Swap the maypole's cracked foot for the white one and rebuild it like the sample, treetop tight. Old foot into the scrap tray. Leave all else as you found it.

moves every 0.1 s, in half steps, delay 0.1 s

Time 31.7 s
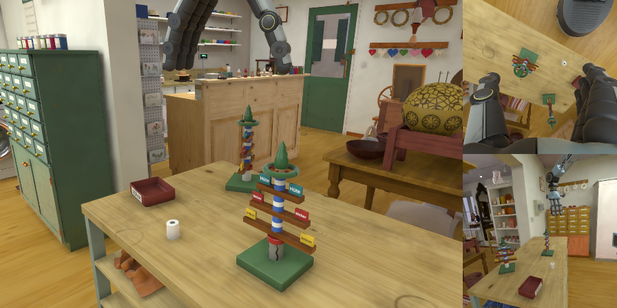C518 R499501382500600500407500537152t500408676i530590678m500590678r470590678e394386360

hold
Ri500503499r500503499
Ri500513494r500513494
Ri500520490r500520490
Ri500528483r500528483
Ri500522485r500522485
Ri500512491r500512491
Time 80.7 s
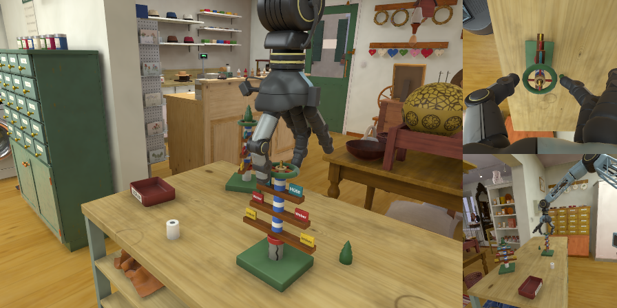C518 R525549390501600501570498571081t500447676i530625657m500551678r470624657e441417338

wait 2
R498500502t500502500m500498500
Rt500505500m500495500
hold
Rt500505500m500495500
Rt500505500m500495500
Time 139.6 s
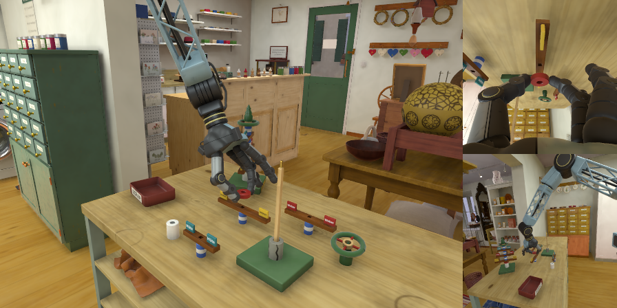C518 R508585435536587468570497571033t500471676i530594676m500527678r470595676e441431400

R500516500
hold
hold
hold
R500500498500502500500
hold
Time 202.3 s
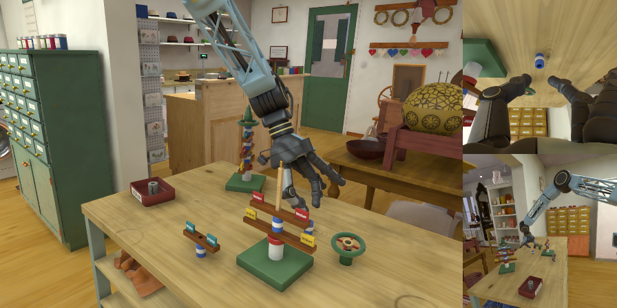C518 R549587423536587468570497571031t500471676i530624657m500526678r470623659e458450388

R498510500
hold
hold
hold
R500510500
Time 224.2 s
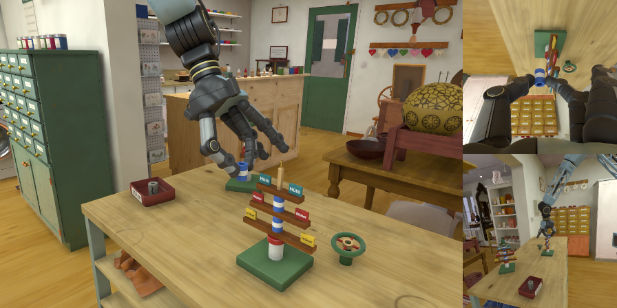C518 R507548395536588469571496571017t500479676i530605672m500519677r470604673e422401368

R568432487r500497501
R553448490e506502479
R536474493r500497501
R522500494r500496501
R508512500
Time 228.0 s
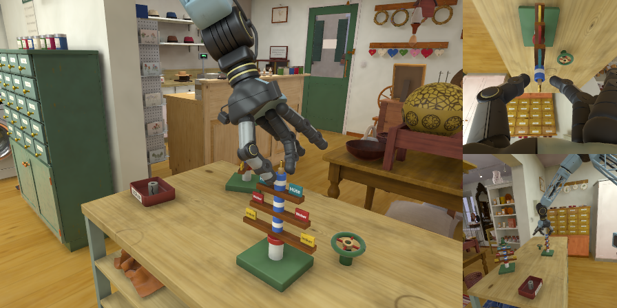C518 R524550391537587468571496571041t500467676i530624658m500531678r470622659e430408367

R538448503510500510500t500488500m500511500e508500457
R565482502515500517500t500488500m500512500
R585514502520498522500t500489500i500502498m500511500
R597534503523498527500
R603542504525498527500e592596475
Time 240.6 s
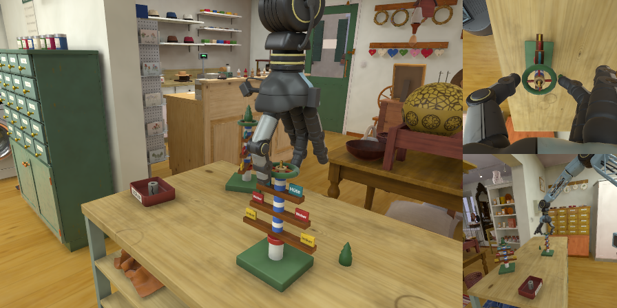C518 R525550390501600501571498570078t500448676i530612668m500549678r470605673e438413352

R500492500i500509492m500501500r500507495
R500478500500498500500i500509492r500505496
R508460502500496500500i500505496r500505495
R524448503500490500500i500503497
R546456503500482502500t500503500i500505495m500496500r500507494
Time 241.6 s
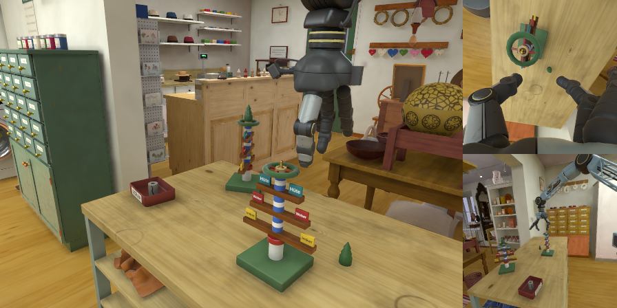C518 R543542391500600501551500586064t500455676i530625657m500542678r470624657e446422351

R586542507500466500500t500501500m500499500e564594506
R573564504498472498500t500505499i500497503m500494499r500498501e557590509
R548586505498482498500t500502500i500501500m500499500r500500499
R524600505500490498500t500505500i500501500m500495500r500501499
R506608499t500505500
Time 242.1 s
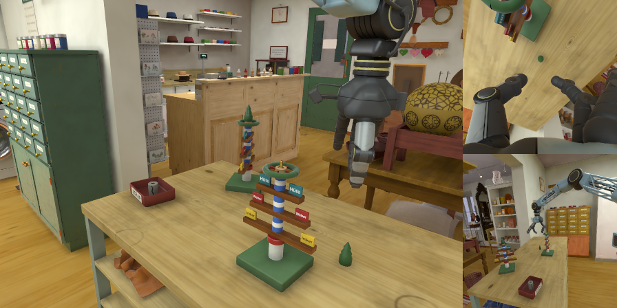C518 R562554393499600500527501596045t500464676i530624658m500532678r470623658e462445353

R500608498t500503499i500499501m500496499r500499501
R498600500t500501500m500499500r500500501
R498588502t500501500i500501499m500499500
R498566502t500504499i500499501m500495499r500497503
R498544502t500501500i500501499m500499500r500499500
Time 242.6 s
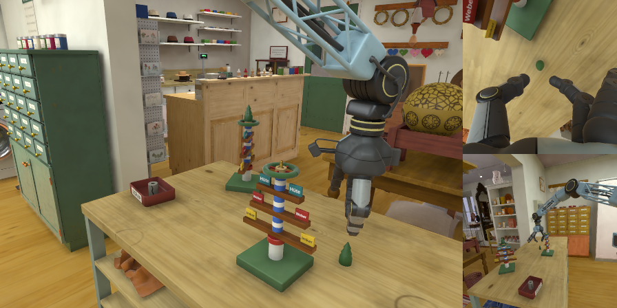C518 R563580393499600500526500597038t500468676i530624658m500529678r470625657e468459355

R500524500m500501500r500501499
Rm500503501r500503497
Ri500502498r500505496
hold
Rr500502498
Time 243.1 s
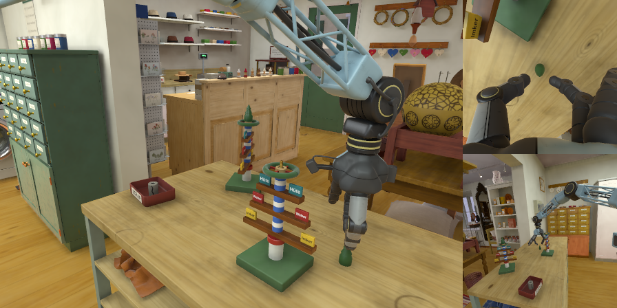C518 R563587393500600500526500597036t500469675i530623658m500529678r470623659e469462355

R500502500
R500514500
R498530500
R498550500
R500560498e512540500
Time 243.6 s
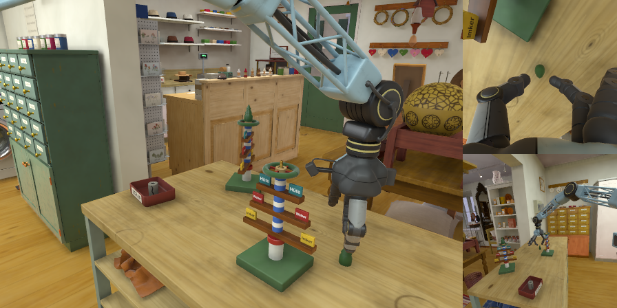C518 R563589393499600500526500597037t500469675i530623659m500529678r470624657e470464355

R500554500e509536498
R500534498e506522499
R500514500e502508502
hold
hold
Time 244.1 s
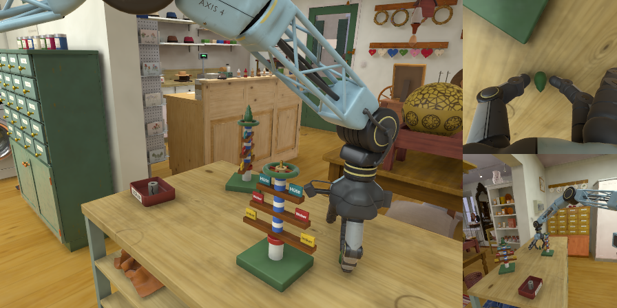C518 R563600393499600500526500597037t500469675i530623659m500529678r470624657e472471356

Rt500501500i500502498m500498500
Rt500504500m500495500
Rt500508500m500492500
Rt500510500m500494500
Rt500503500i500502498m500495499r500499501
Rt500506498i500499501m500488496r500494505
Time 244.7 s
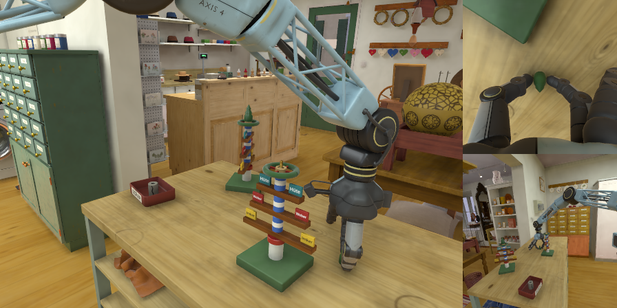C518 R563600393500600500526500597025t500475676i530622660m500523678r470624657e472471356

Rt500510496i500495504m500480492r500493506
Rt500512495i500492506m500480492r500492506
R498498500t500513496i500491506r500492506
R498484500i500492506m500481493r500492506
R500464500t500512496i500492505r500492505
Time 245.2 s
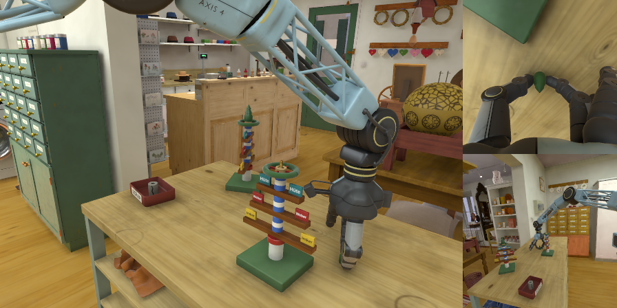C518 R563600393500600500526500597021t500477675i530613666m500521677r470615664e472471356

R500430500i500492505r500492505
R500406500r500492505
R498390500i500494503r500492505e478434490
R496386501500498500500i500494503r500492504e476436487
R490386500500492500500e472432486
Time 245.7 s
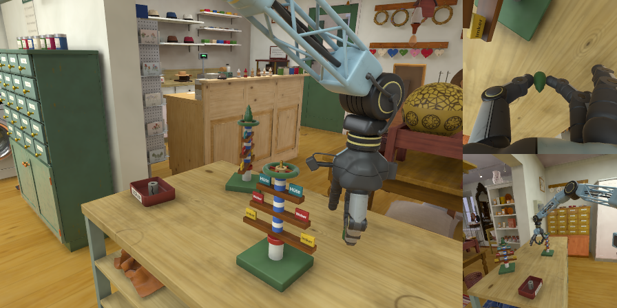C518 R563582393500600500526500597021t500477675i530603672m500521677r470603672e468459355

R482388500500484500500i500495502r500496502e468430486
R470398498500474502500r500496502e467432481
R462410497500466502500i500496502e466436477
R458428496500462502500e466442475
R458440498500462502500e468448475
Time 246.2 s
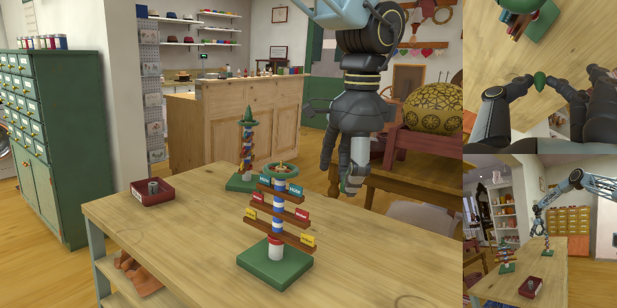C518 R558556392501600500509500600021t500477675i530596676m500521677r470596676e460441350

R458452498500462502500e470454476
R458460498500462500500e470458476
R456464497500462500500e470462476
R456468497500462502500
R458472498500462502500
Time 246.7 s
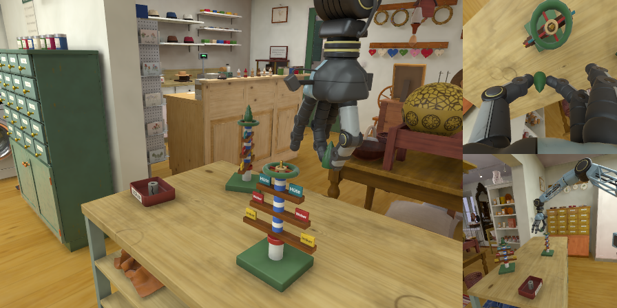C518 R547544392501600500475500597021t500477675i530595677m500521677r470595676e451429344

R458476498500462502500
R458476498500462500500
R458478498500462500500
R458480496500462502500
R458480498500462502500
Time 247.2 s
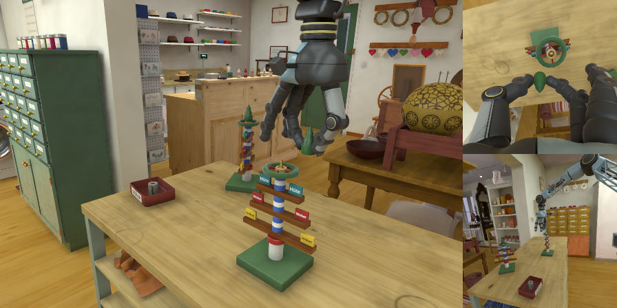C518 R536537391501600500444501583021t500477675i530595677m500521677r470595676e444421338

R456480497500462502500
R458480498500464500500
R466484497500470500500e482484476
R476488497500480502500e489492482
R488494500502490502500
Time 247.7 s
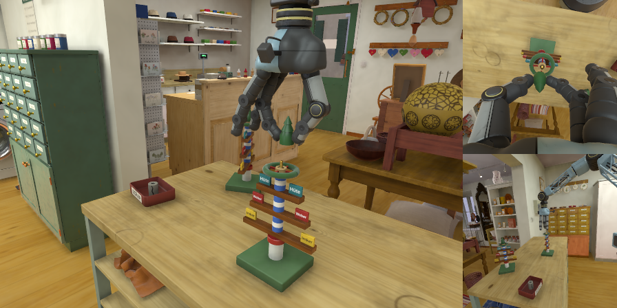C518 R526532391501600500421501561021t500477675i530595677m500521677r470595677e438415333

hold
hold
hold
R500508500
R500518500
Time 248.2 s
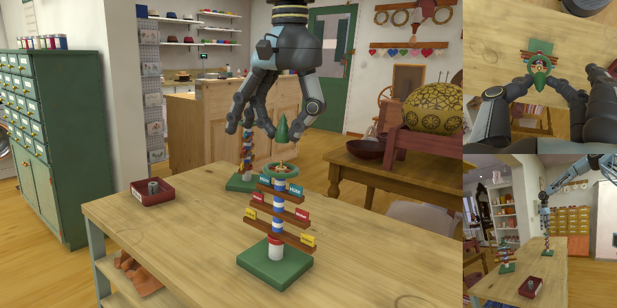C518 R524532391500600500418500557021t500477675i530595677m500521677r470595677e437414332

R502532498
R502538498
R502534500
R500522500
hold
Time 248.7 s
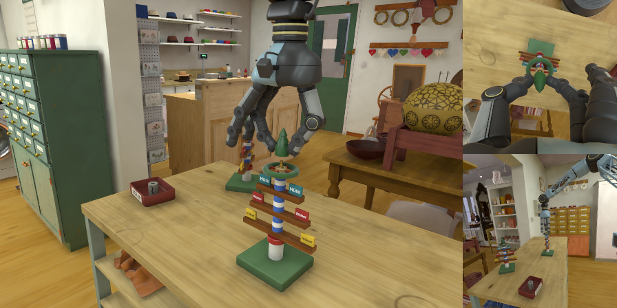C518 R525539390500600500418500558021t500477675i530595677m500521677r470595677e440417332

hold
hold
hold
R500500500
R500504500
R500508500
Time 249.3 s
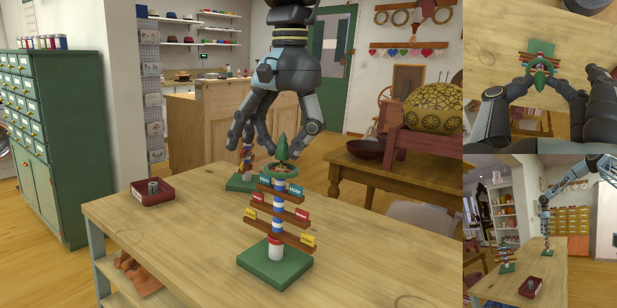C518 R525540390500600500418500558021t500477675i530595677m500521677r470595677e440417332

R500510502
R500510502
R498510500
R498512500
R500512500
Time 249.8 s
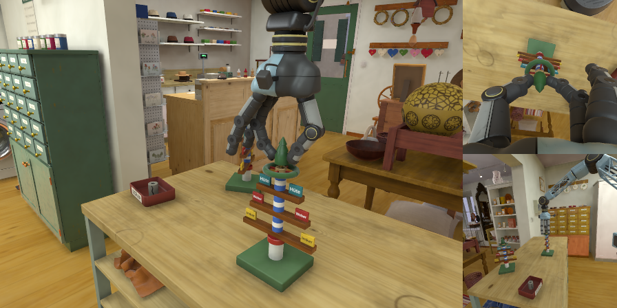C518 R525543390500600500418500558021t500477675i530595677m500521677r470595677e441418332

R500510500
R500500500
hold
hold
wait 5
R500500500498504500500
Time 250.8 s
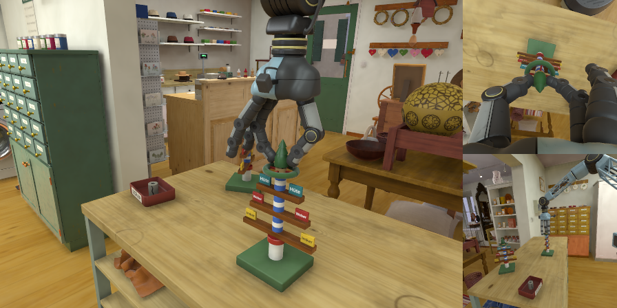C518 R525544390500600500418500558021t500477675i530595677m500521677r470595677e442419332

R500500500498526500500
R500502500500552500500
R500500500500578500500
R500500502500594500500
R500502502500602500500
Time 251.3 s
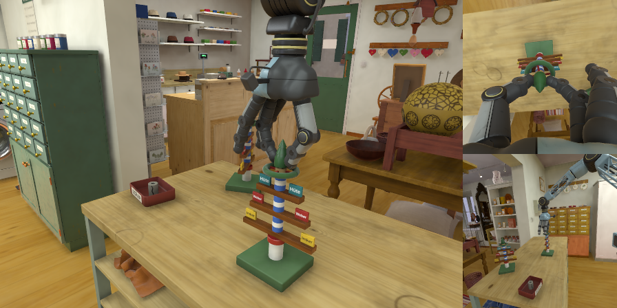C518 R525544390500600500448500585021t500477675i530595677m500521677r470595677e440417337

R500500502500602500500e488486538
R500500500500602500500
R500500500500602500500
R500500502498602500500
R500500502498602500500
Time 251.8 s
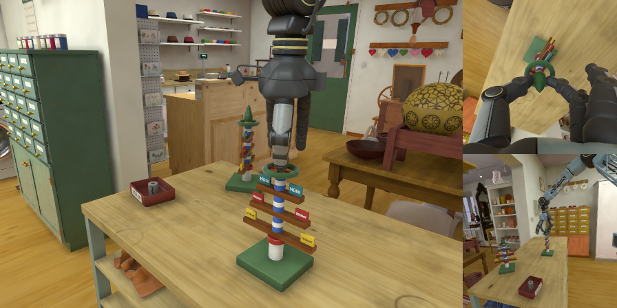C518 R525544390500600500534500594021t500477675i530595677m500521677r470595677e437413347

R500500502500602500500e491492535
R500500502500602500500
R500500500500602500500
R500500502500602500500
R498500502500600500500
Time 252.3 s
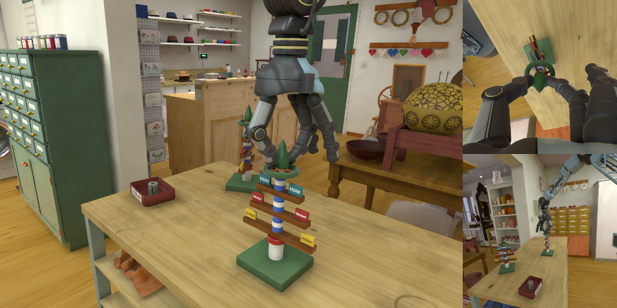C518 R525544390500600500595500531021t500476675i530595677m500520677r470595677e435411357

R500500502500600500500
R500500502498602500500e491496537
R500500502498602500500
R500500502500602500500
R499500504500602500500
